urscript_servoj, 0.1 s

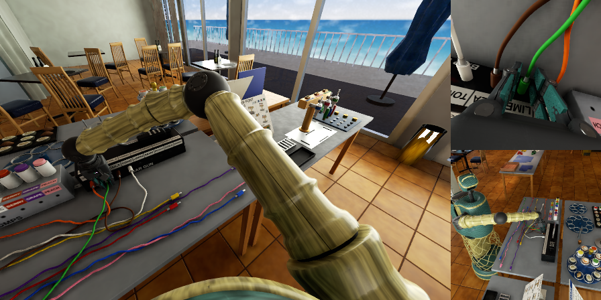R joints 111 -14 61 77 -76 -55 62, 723 386 869, 27 12 -96, -41 91 0, 26. Torso joints 567. Base. Camera 134 -19 1427, 76 -18 -62, -22 -97 0
servoj([1.9420, -0.2379, 1.0722, 1.3437, -1.3263, -0.9681, 1.0863])
rq_move(196)
set_torso([0.567])
set_base([0.000, 0.000, 0.0000])

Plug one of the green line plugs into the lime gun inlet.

servoj([1.9485, -0.2344, 1.0745, 1.3514, -1.3232, -0.9694, 1.0887])
set_base([0.000, 0.000, 0.0002])
